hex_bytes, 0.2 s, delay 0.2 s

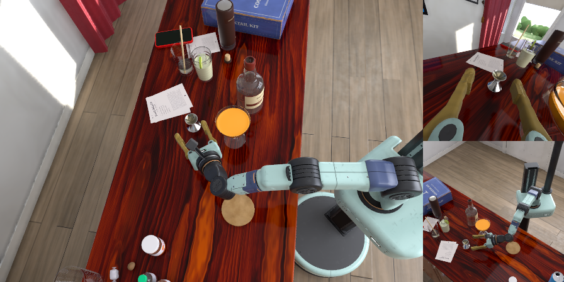R -154 841 423, -43 28 86, 89 0 45, 71. Camera 923, -10 90 42, 99 11 0

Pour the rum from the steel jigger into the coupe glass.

7BC8078287F08008074A6
